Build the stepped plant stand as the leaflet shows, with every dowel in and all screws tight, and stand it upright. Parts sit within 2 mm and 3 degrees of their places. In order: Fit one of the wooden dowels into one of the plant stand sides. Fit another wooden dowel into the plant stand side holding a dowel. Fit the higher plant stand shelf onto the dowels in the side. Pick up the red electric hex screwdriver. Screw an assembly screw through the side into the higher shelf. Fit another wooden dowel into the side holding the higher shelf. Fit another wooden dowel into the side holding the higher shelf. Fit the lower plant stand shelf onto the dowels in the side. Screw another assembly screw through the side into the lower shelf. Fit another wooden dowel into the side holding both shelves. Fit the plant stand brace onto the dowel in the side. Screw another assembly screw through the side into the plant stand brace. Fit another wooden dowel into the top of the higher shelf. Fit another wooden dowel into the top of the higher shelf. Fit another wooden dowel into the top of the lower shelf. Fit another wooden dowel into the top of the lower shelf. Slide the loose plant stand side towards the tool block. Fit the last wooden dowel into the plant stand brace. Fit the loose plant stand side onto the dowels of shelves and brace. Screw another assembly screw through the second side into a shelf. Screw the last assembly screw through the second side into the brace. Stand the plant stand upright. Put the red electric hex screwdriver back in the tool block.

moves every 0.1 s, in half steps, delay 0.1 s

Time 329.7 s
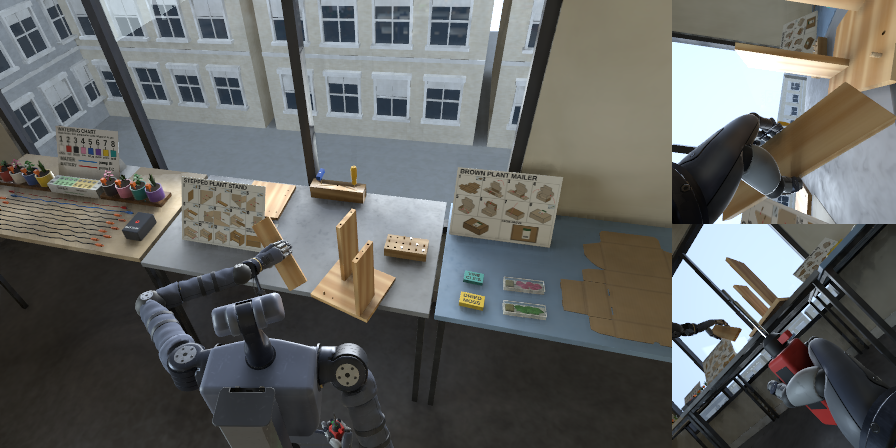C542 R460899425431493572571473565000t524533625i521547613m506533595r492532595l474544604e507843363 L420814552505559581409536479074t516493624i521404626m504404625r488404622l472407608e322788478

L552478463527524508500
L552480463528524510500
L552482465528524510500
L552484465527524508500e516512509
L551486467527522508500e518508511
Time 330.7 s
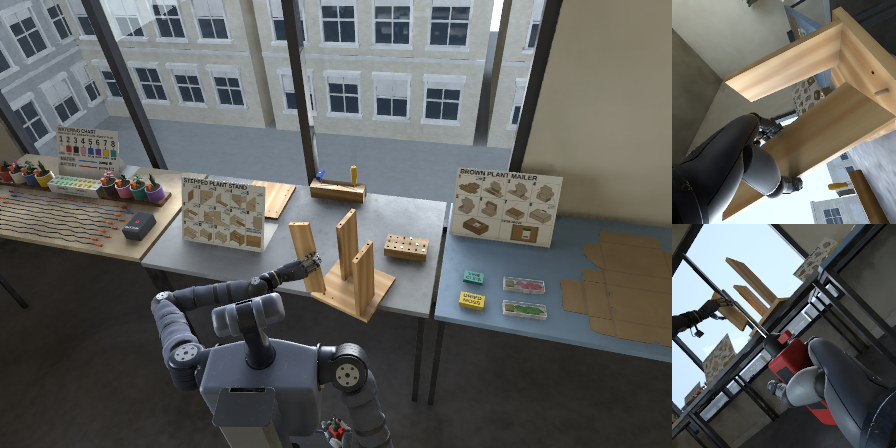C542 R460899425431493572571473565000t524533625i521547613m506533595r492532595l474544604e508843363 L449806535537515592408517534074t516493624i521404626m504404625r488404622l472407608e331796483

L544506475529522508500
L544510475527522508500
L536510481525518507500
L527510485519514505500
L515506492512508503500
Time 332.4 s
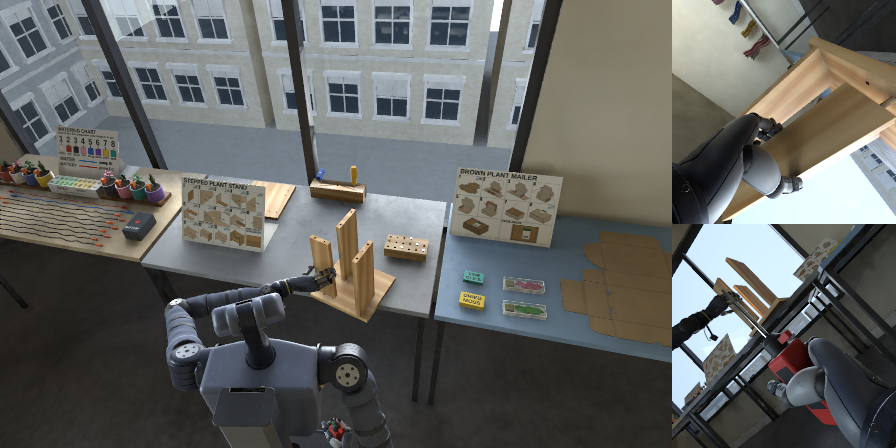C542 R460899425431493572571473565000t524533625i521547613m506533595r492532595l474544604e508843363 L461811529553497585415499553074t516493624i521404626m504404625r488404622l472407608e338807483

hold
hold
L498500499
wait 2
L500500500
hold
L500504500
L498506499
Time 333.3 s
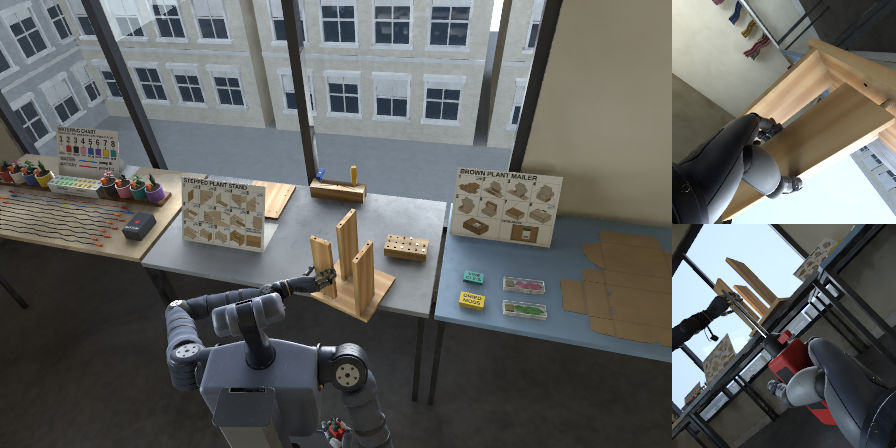C542 R460899425431493572571473565000t524533625i521547613m506533595r492532595l474544604e508843363 L461812529553497585415499553074t515493624i521404626m504404625r488404621l472407608e338808483

Li500519501r500507501
hold
hold
L500500500
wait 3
Lt500475497i500511501m501509500r500504500
Lt500496500i500502500m500502500r500501500
Lt500501500i500499500m500499500r500499500l500499500
Lt500502499i500498500m500498500r500497500l500497499
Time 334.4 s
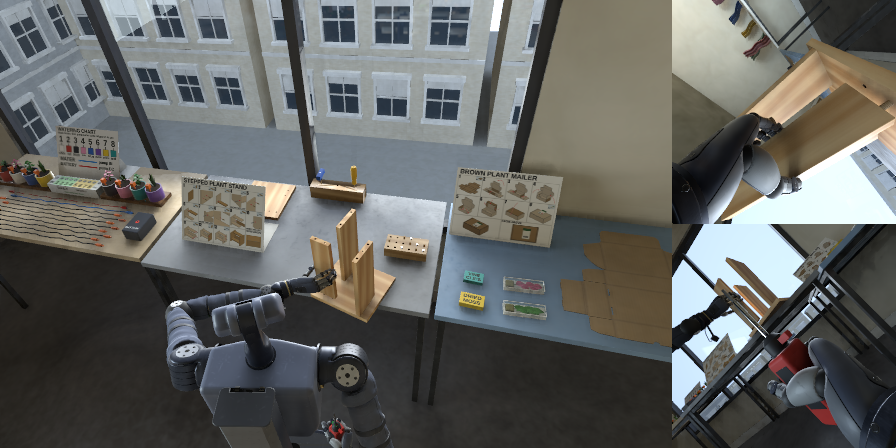C542 R460899425431493572571473565000t524533625i521547613m506533595r492532595l474544604e508843363 L462812528553497585415499553076t515494624i521403626m504403625r487403621l472407608e338808483

Lt500503499i500497500m500496500r500496500l500496498
Lt500506499i500494499m500494500r500494500l500495498
Lt500519499i500494499m500492500r500493500l500491496
Lt501514500m500494500r500494500l499492496
hold
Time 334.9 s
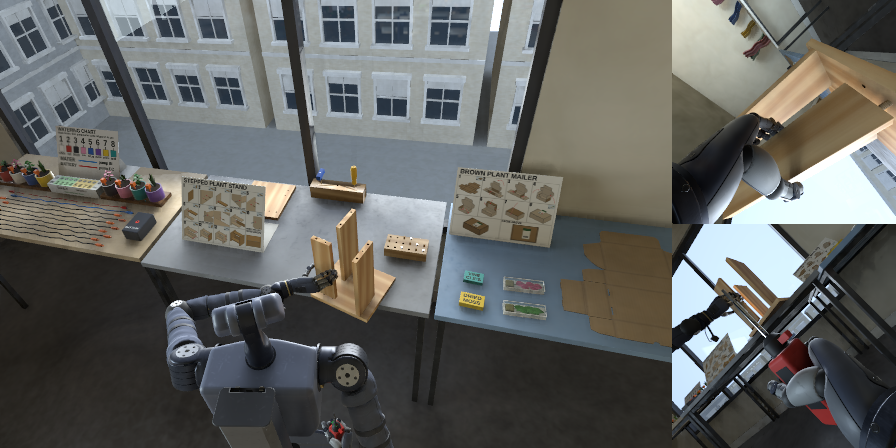C542 R460899425431493572571473565000t524533625i521547613m506533595r492532595l474544604e508843363 L461812529553497585415499553091t514502624i521396625m503396625r487396622l472402606e338808483

Lt501499500m501500500r501500500l500498499
Lm500503500r500503500
Lm500503500r500503500
Li500502501
hold
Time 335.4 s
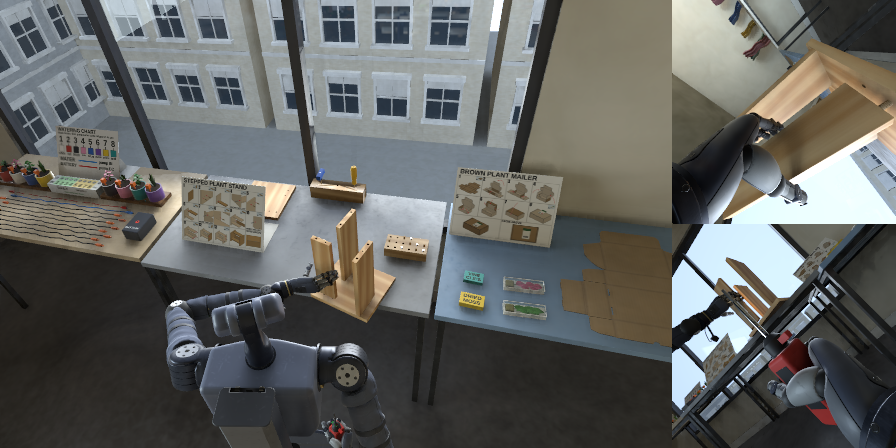C542 R460899425431493572571473565000t524533625i521547613m506533595r492532595l474544604e508843363 L461812528553497585415499553096t516510623i521396625m504396625r487396622l472398603e338808483

hold
L491500481
L482502462
L474500451
L472498451
L482498468
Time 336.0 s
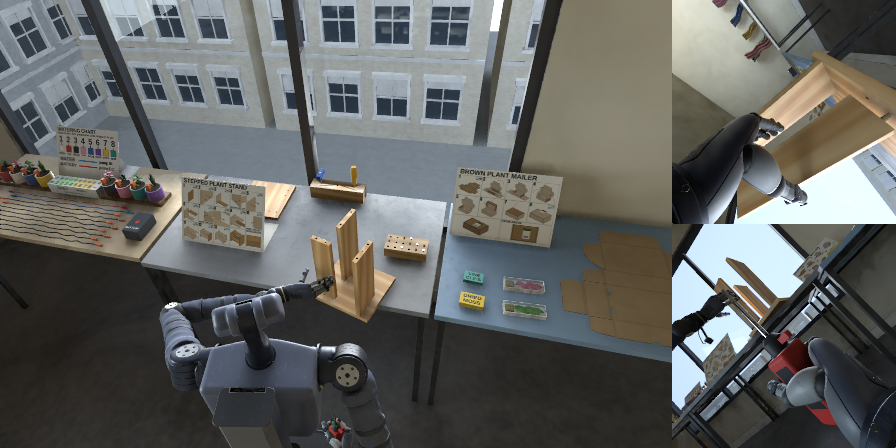C542 R460899425431493572571473565000t524533625i521547613m506533595r492532595l474544604e508843363 L457812519553497585415499553096t515510623i521397625m504396625r487396622l472398603e332808479

hold
hold
hold
L465510500494504498500
L425518500490510497500
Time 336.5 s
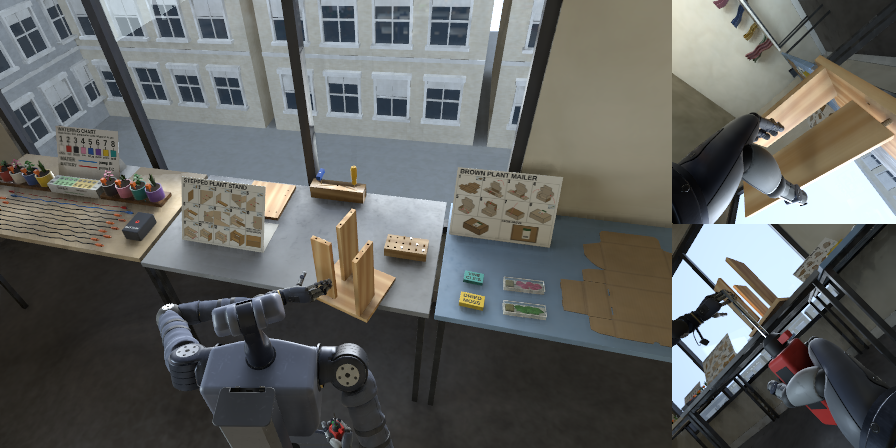C542 R460899425431493572571473565000t524533625i521547613m506533595r492532595l474544604e508843363 L454813518554498584416500554096t515510623i521397625m504396625r487396621l472398603e329808477

L400522501488514497500
L394522501487516496500
L391516503484518498500
L391506505481518501500
L392486509478518504500
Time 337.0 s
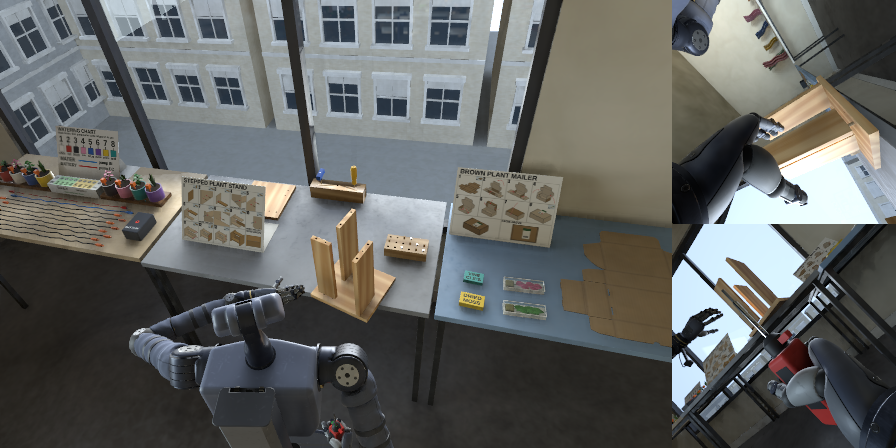C542 R460899425431493572571473565000t524533625i521547613m506533595r492532595l474544604e508843363 L426818517566508575425510565096t515510623i521397625m504396625r487396621l472398603e310811455

L398466515474516509500
L424440520473510515500
L452422524471506521500
L478414527474500526500
L496416528475492528500
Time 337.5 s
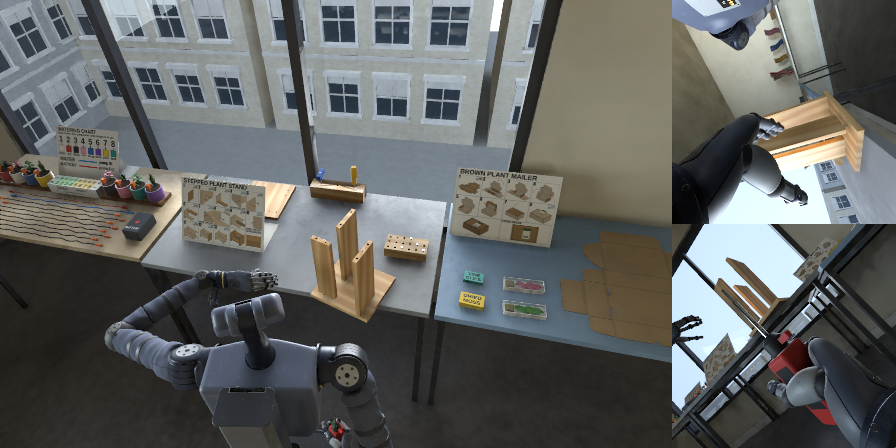C542 R460899425431493572571473565000t524533625i521547613m506533595r492532595l474544604e508843363 L408803522568535564429515568096t515510623i521397625m504396625r487396621l472398603e302790455

L509424527477486529500
L513434529479484529500
L513444529482482528500
L513454529482480526500
L510466524485480523500
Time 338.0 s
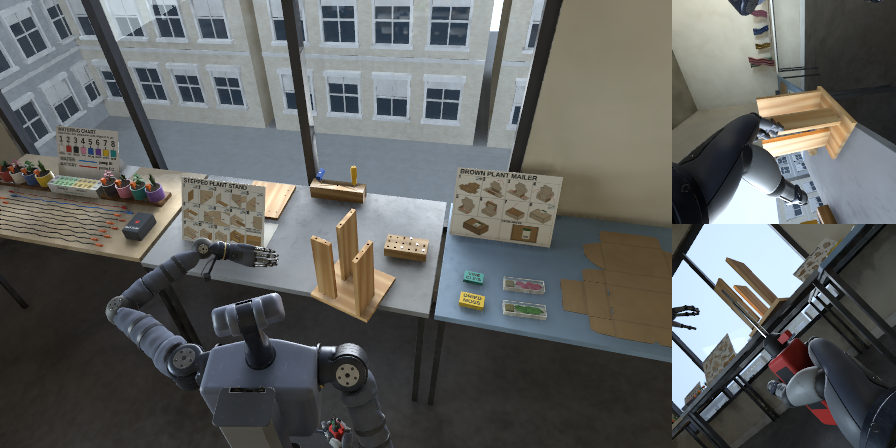C542 R460899425431493572571473565000t524533625i521547613m506533595r492532595l474544604e508843363 L410788530546563563416507554096t515510623i521397625m504396625r487396621l472398603e309771466

L508474517489484518500
L504486509493492510500
hold
hold
hold
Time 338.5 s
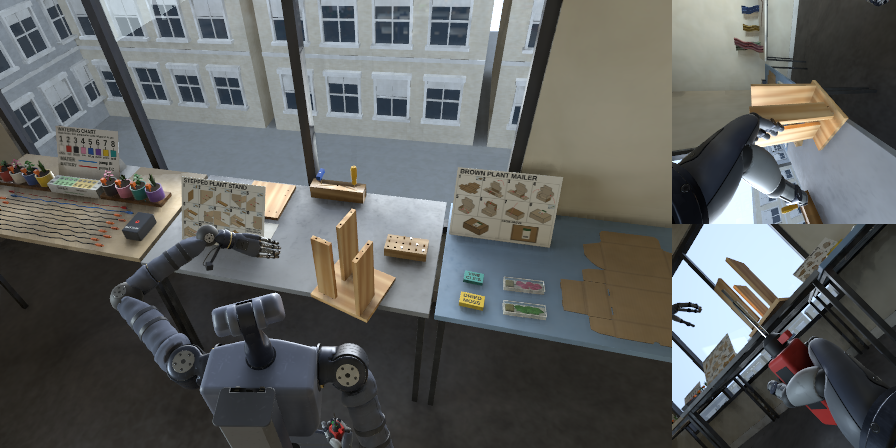C542 R460899425431493572571473565000t524533625i521547613m506533595r492532595l474544604e508843363 L410785532536570562412502548096t515510623i521397625m504396625r487396621l472398603e313765469

B501500500
B508500497
B520500493
B535500488
B547499483
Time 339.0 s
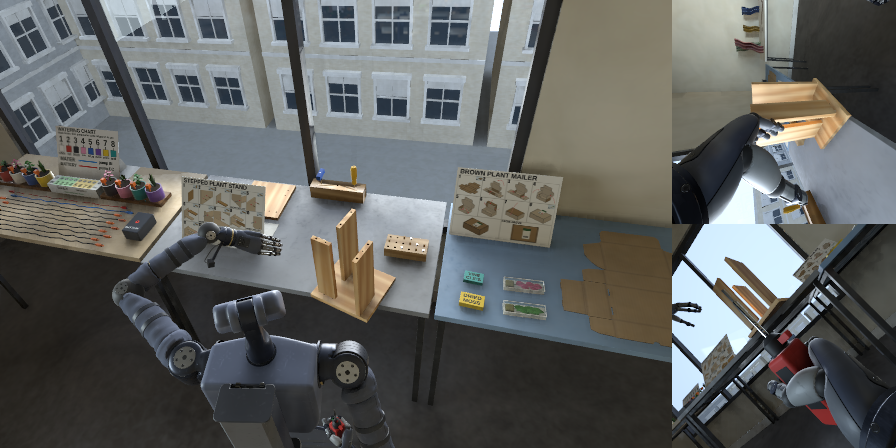C542 R461899432433492573572472563000t524533625i521547613m506533595r492532595l474544604e507843369 L413784539537569562413502550096t515510623i521397625m504396625r487396621l472398603e315765479

B555499479
L503502503 B560499479
B560499480
B556499480
B548499483
